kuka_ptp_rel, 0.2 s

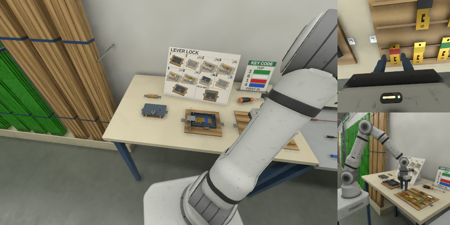R joints 53 19 119 0 41 -36, 326 -353 936, 0 0 -100, -29 -96 0, 42. Torso joints 477. Base. Camera 1 137 1506, 66 -11 -75, -16 -99 0

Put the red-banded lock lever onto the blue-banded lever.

PTP_REL {A1 0.01, A2 0.93, A3 -0.17, A4 0.00, A5 -0.74, A6 -0.01}
